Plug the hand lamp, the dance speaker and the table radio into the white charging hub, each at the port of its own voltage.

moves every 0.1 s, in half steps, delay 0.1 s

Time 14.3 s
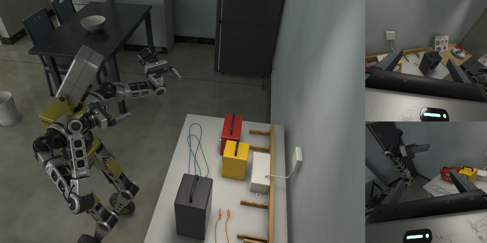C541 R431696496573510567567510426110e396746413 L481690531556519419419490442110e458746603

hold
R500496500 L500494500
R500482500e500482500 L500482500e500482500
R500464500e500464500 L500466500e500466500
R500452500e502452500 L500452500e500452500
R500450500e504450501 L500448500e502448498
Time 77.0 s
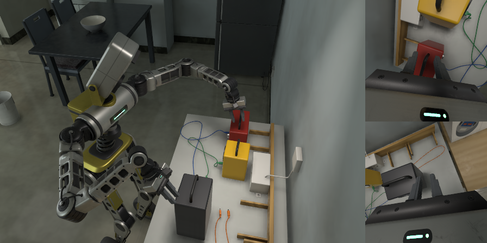C541 R489730402553582479463500407020e402721389 L567761540526595485406528518041e501713599

L478478408500506512500e533486439
L479470414502508513500e530484433
L482468421504508511500
L488480430506506511500
L494502440506506509500
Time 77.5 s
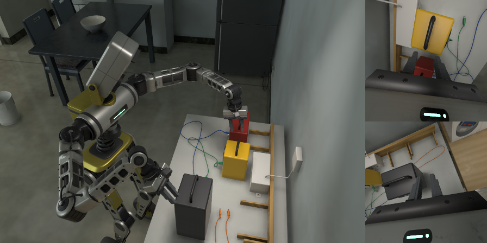C541 R489730402553582479463500407020e402720389 L562756518515597484404519522041e510710582

L499520457505504507500
L501528476503504505500
L502524490503502505500
hold
hold
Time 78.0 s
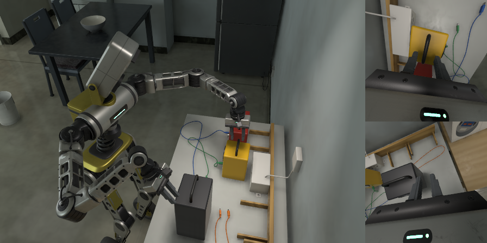C541 R489730402553582479463500407020e402720389 L561759506507599488404510527041e513710569

hold
hold
L502504500498500498504
L502518498
L503534496500500500500
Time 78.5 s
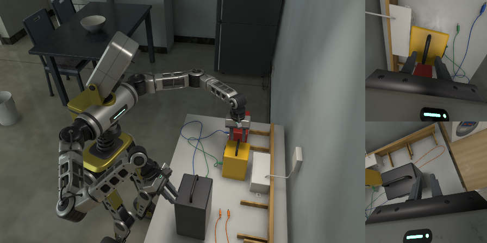C541 R489730402554582479463500407020e402720389 L561760506507599488404511527045e513711569

L503542495
L503544495
L503538496
L501530496
L501516496
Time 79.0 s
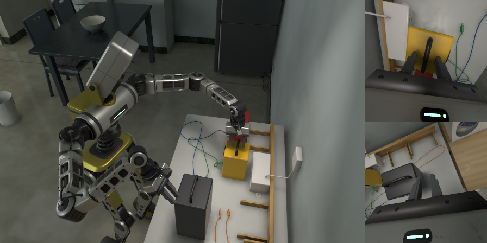C541 R489730402553582479463500407020e402720389 L562770505507599488404510527045e513715568

hold
hold
hold
L500500500500500500460
L500500500500500500460
L500500500500500500467
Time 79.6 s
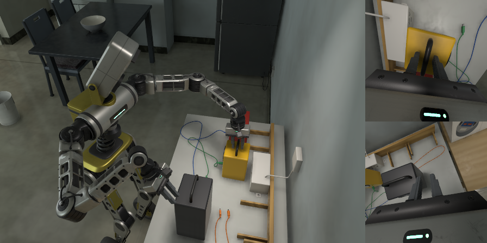C541 R489730402553582479463500407020e402720389 L562772504507599488404510527018e513716567

hold
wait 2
L498476502
L498452502
L498424502
L489410504
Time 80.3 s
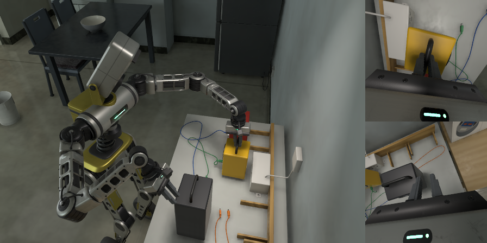C541 R489730402553582479463500407020e402720389 L562767505507599489404509527012e513714568

L468426516
L449454530
L435478540
L430488541500498502500
L429492538
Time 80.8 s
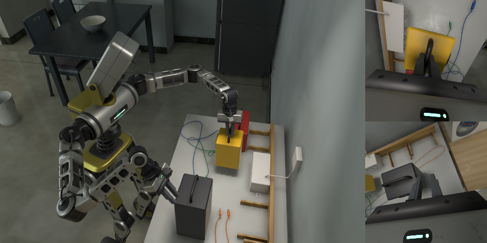C541 R489730402553582479464500407020e402720389 L550755512507599488404510527012e511709578

L431494539
L432494541500498500500
L435494546
L450492555
L470492567
